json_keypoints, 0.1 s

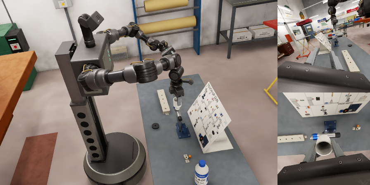R 563 -224 968, 0 0 -100, 28 -96 0, 48. L 570 308 968, 27 -96 1, -85 -24 -47, 41. Base. Camera 482 -1408 1967, -10 79 -61, 99 3 -12
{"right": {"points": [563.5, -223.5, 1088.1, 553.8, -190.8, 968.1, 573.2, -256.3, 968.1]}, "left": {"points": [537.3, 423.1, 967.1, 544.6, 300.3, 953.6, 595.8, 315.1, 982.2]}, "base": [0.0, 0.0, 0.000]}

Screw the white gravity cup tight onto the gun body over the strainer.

{"right": {"points": [563.7, -223.3, 1088.2, 564.5, -192.2, 968.2, 562.8, -254.5, 968.2]}, "left": {"points": [537.4, 423.4, 967.1, 544.8, 300.6, 953.6, 595.9, 315.4, 982.2]}, "base": [-0.1, 0.0, 0.000]}
